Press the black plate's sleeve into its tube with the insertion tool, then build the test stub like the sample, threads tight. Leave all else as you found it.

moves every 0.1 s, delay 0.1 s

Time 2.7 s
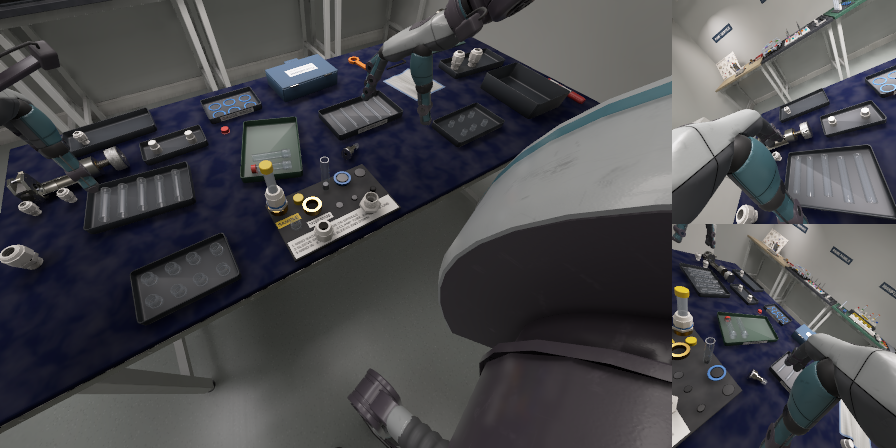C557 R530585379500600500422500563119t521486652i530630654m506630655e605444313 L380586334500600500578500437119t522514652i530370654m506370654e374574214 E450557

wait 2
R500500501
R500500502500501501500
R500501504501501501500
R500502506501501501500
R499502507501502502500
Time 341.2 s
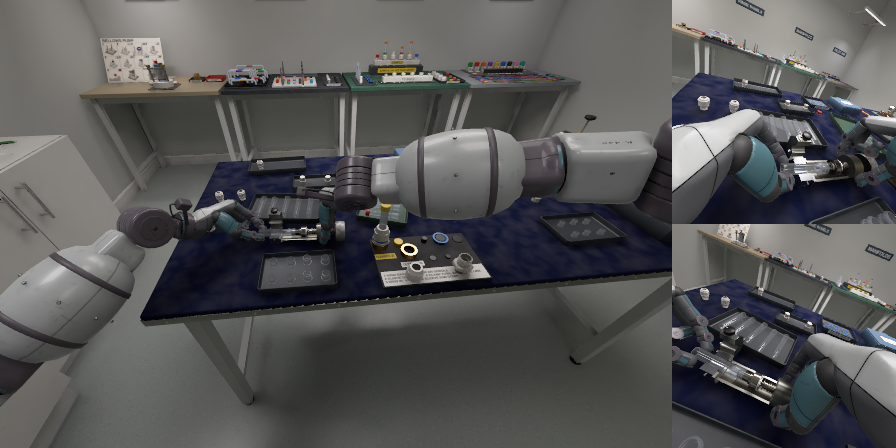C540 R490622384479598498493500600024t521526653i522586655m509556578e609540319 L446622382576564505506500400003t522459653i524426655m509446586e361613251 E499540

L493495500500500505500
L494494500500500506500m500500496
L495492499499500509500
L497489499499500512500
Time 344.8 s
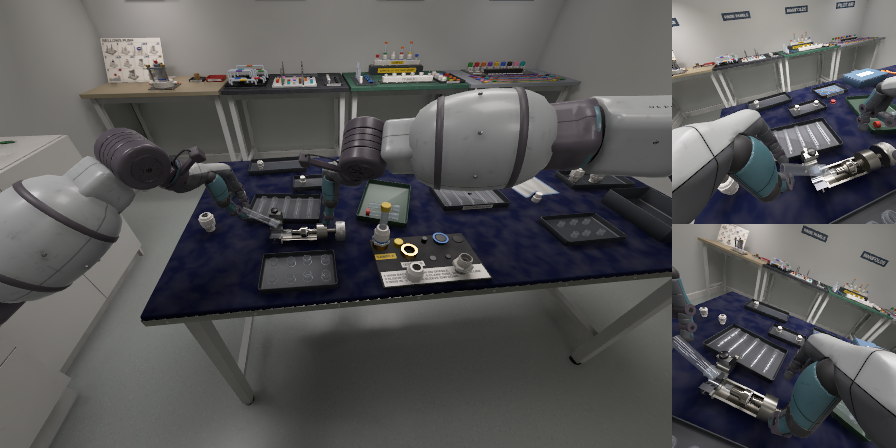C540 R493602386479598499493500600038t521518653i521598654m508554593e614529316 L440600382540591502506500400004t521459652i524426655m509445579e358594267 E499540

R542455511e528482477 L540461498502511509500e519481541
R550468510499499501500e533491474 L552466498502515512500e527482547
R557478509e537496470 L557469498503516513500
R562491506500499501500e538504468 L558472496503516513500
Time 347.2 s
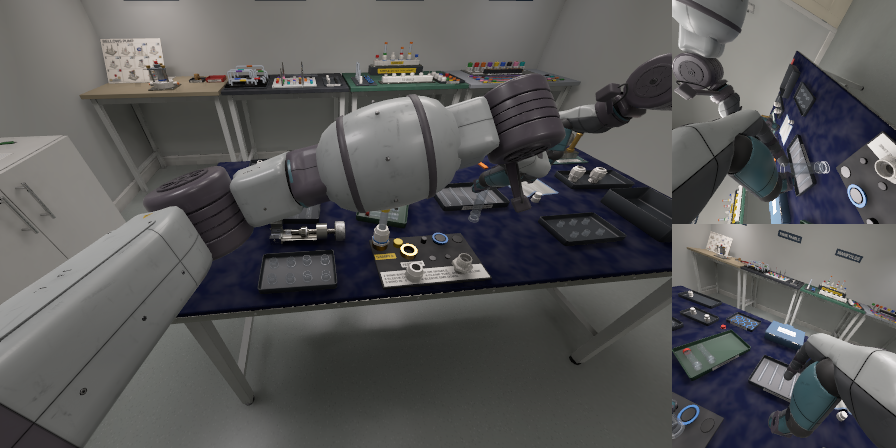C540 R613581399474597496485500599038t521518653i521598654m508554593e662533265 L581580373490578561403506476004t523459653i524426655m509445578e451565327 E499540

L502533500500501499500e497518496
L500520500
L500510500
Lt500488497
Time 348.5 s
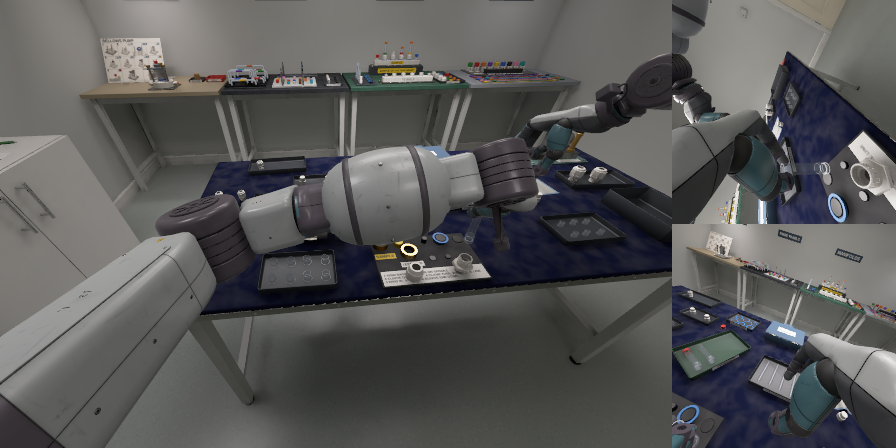C540 R613581399475597496485500599038t521518653i521598654m508554593e662533265 L583595373492578562403507479004t521459653i524426655m509445578e451574325 E499540

L500516500500500505500
L500517500499500504500
L500513501499500502500t502487496
L500509500500500501500
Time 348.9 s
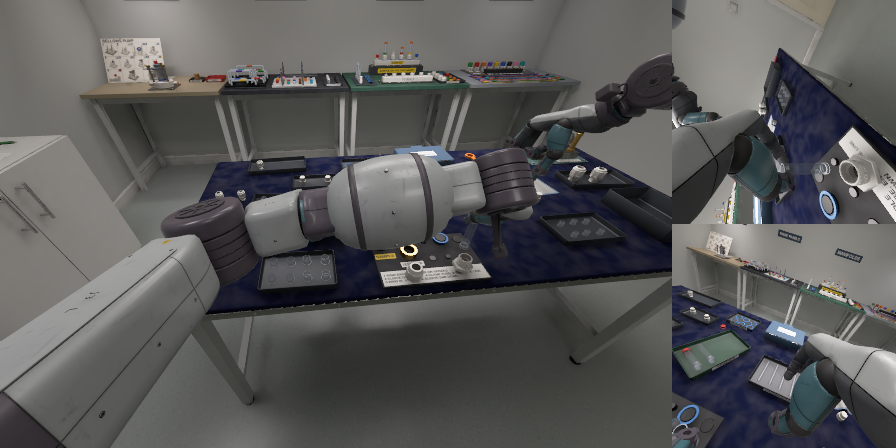C540 R613581399475597496485500599038t521518653i521598654m508554593e662533265 L583601373488578562402502479004t521459653i524426655m509445578e452575325 E499540

L500506499
R500500500 L500504499
hold
hold
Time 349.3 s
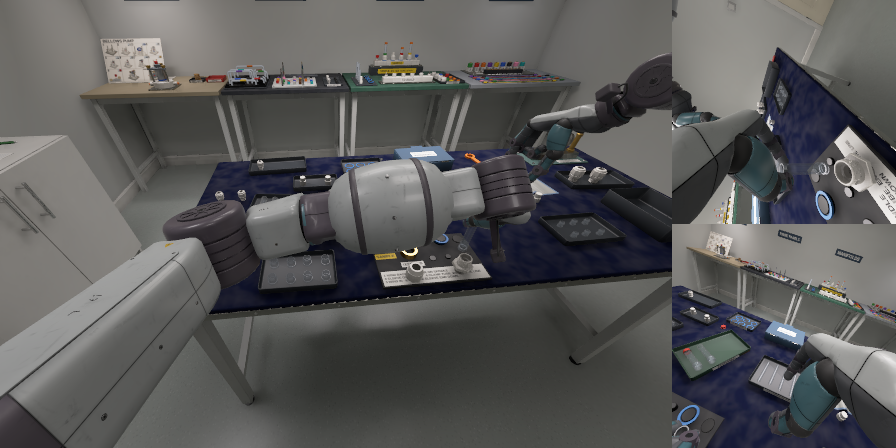C540 R613581399475597496485500599038t521518653i521598654m508554593e662533265 L583603373488577562402501479003t521459653i524426655m509445578e453576324 E499540

hold
Rt500497501i501505501m500500505
Rt500487502i501514502m499504524
Rt500477501i505524501m498529550
Rt501474498i508521499m499566553
Rt501482496i509515497m500562533
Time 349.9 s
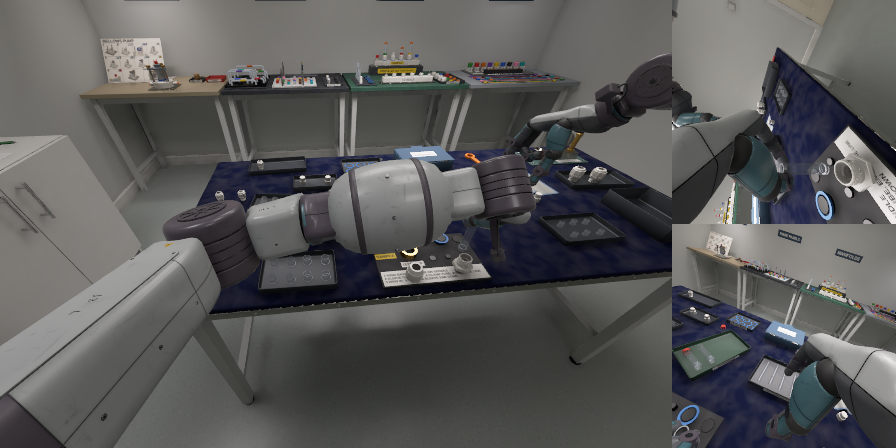C540 R613581399475597496485500599062t521504655i523614657m507559621e662533265 L583603373488577562402501479003t521459653i524426655m509445578e453576324 E499540

Ri507508498m503546509
Rt500496499m502520500
Lt504488497
hold
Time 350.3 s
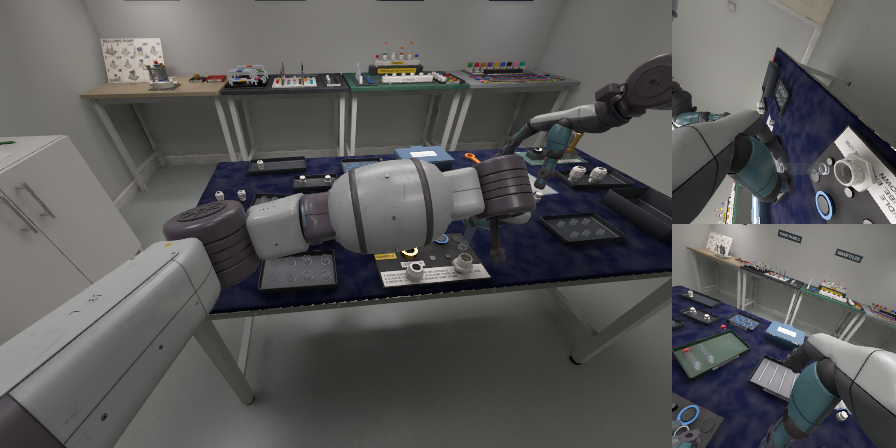C540 R613581399475597496485500599118t522487652i532626655m508624655e662533265 L583603373488577562402501479003t521459653i524426655m509445578e453576324 E499540

Rt500507502i501498501m500497500 Lt503491497i502510497
Rt500510502i501494501m500493500 Lt501497499i501503499
Rt500511501i500491501m500491500 Lt499500500i500499500
Rt500510500i500490500m500490500 Lt500501500
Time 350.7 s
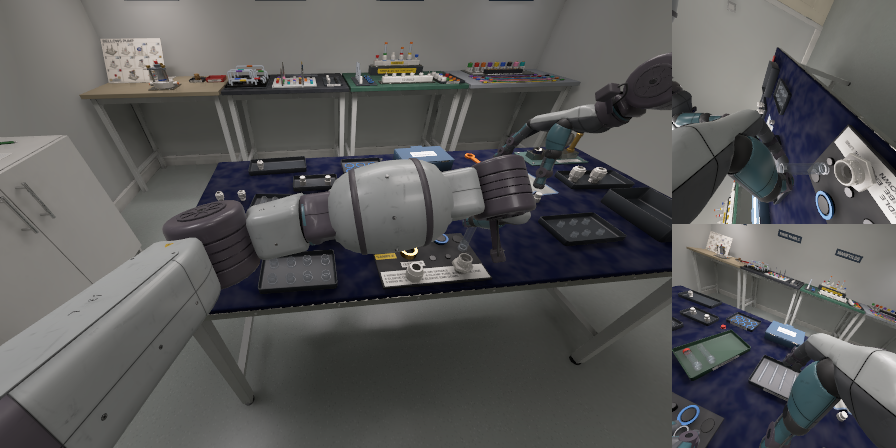C540 R613581399475597496485500599114t522492653i534626655m509626654e662533265 L583603373488577562402501479004t521460652i524425655m509445578e453576324 E499540

Rt500510499i500490499m500490500 Li500499500
Rt499510499i500490499m501489500 Li500499500
Rt499510500i500491500m501489500 Lt500503500i499497500
Rt500510500i500490500m500489500 Lt501507500i499492500m500501504
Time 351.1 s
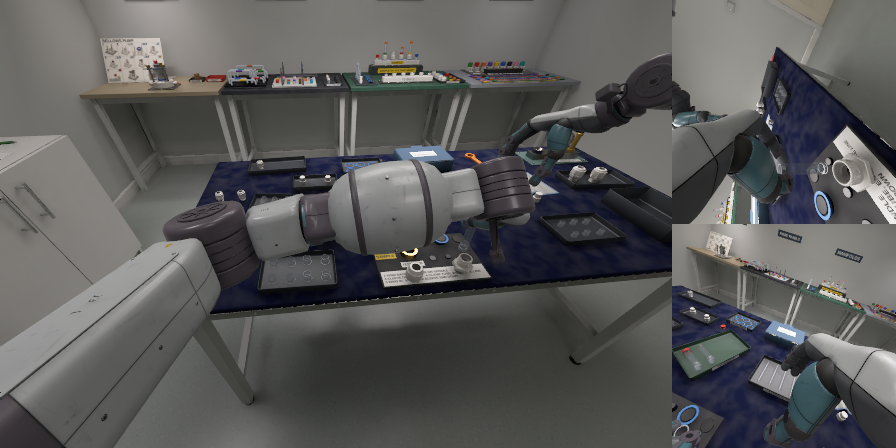C540 R613581399475597496485500599087t522505653i534612654m509613654e662533265 L583604373487577562402501479007t521461653i524423655m509445578e452576324 E499540

Rt500511500i500490500m500489500 Lt501508501m500499506
Rt500511500i500489500m500489500 Lm500501506
Rt500510500i500489500m500489500 Lm500500508
Rt500509500i500489500m500489500 Lm499500507
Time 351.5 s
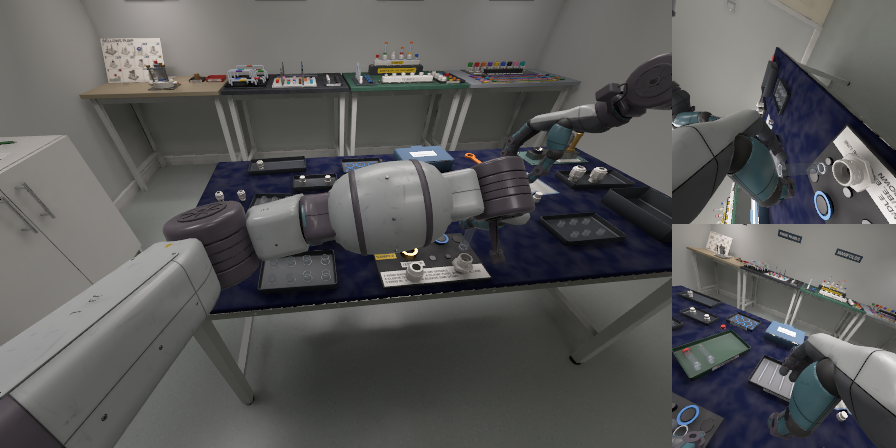C540 R613581399475597496485500599061t521518653i534600654m509599654e662533265 L583604373487577562402501479018t521469653i523416655m509445584e452576324 E499540

Rt500509500i500489500m500490500 Lm500500503
Rt500507500i500496500m500495500 Lm500500503
Rt500502500i500496500m500497500
Rt500498500i500501500m499500500
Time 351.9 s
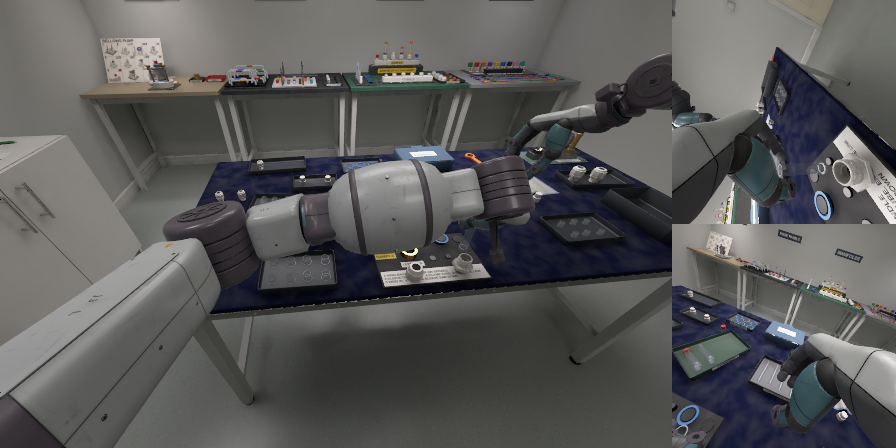C540 R613581399475597496485500599038t521529653i534587654m509587654e662533265 L583604373487577562402501479019t521470654i523415655m509445590e452576324 E499540

Rt501504499i500496499m500496499 Lm500500502
Rt500501500i500499500m500499500
Rt500502500
Rt500509499i500496500m500496499
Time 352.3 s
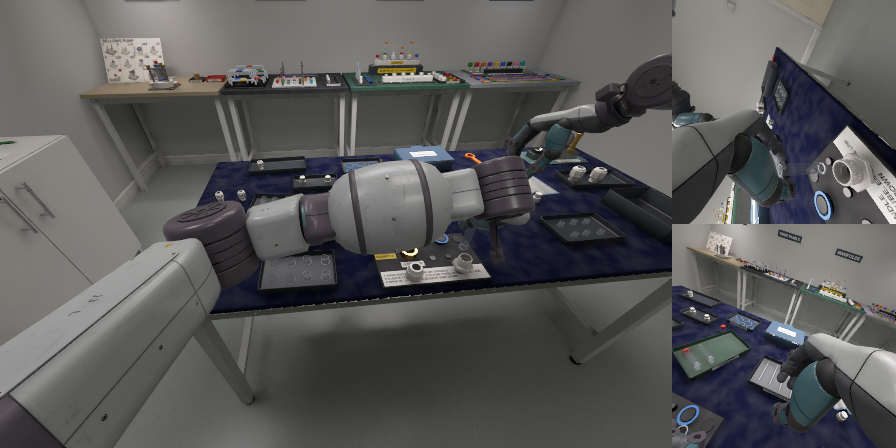C540 R613581399475597496485500599034t522531653i534585654m509584654e662533265 L583604373487577562402501479019t521470654i523415655m509446593e452576324 E499540

Rt500500501i500501500m500500501 L500499500
Ri500501500m500501500 L500490498
Rt500496501 L498480495499500500500e499487504
L487476488496499496500
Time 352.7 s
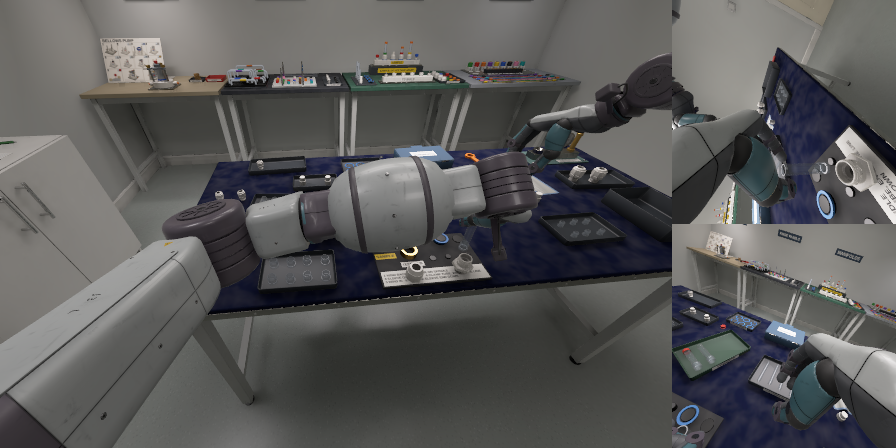C540 R613581399475597496485500599033t521532654i534585654m509584654e662533265 L583601372487577562402501479019t521470654i523415655m509446593e452575324 E499540

L472478482492499492500
L457486479489499489500
R497500500 L448496478486499487500e439523488
R492502499500502500500 L445504477485499485500e433528481
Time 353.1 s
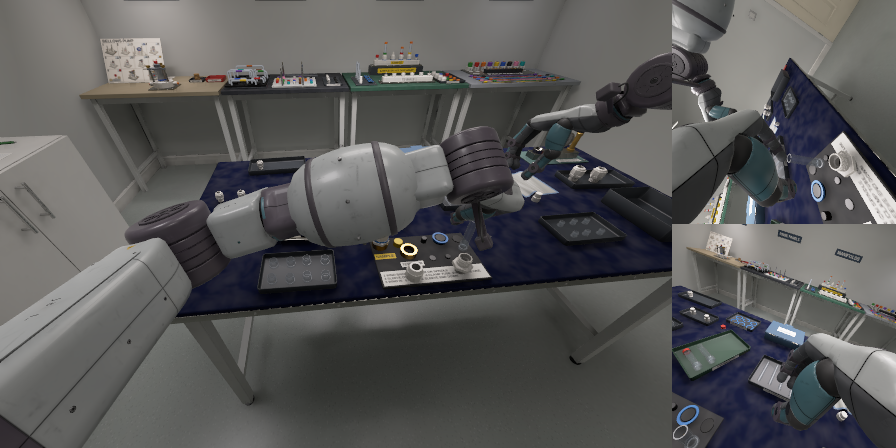C540 R613581399474597496485500599033t521531654i534585654m509585654e662533265 L570593364498585552403511477019t521470654i523415655m509446593e440576324 E499540

R485503498500504499500 L445508477485499484500
R476504496500505499500 L445512478484498483500
R469505495500506499500 L446516480484498482500
R463507495500508498500 L451522484483499480500
